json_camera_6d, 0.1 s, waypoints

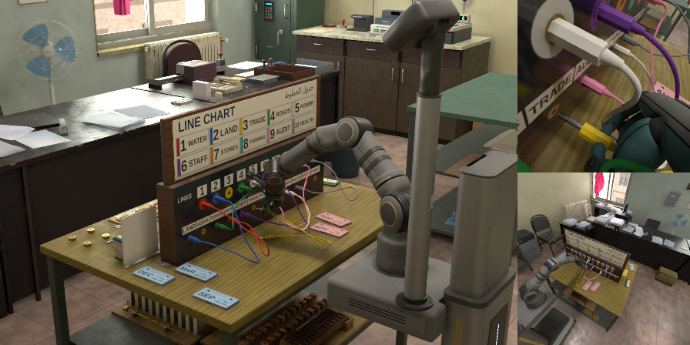R 28 137 2315, -40 83 40, 60 -9 80, 2, tips 15 29 90, 15 49 91, 5 38 53. Base. Camera 942, -1 -95 -32
{"arm": {"position": [0.028, 0.137, 2.315], "rotation": [-0.692, -0.558, 0.458, 0.599, -0.091, 0.795], "gripper": 0.002, "thumb": [0.015, 0.029, 0.090], "index": [0.015, 0.049, 0.091], "middle": [0.005, 0.038, 0.053]}, "base": [0.000, 0.000, 0.000]}

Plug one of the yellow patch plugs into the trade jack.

{"arm": {"position": [0.021, 0.136, 2.319], "rotation": [-0.693, -0.557, 0.458, 0.599, -0.090, 0.796], "gripper": 0.000, "thumb": [0.019, 0.054, 0.071], "index": [0.022, 0.023, 0.069], "middle": [0.005, 0.038, 0.053]}, "base": [0.000, 0.000, 0.000]}
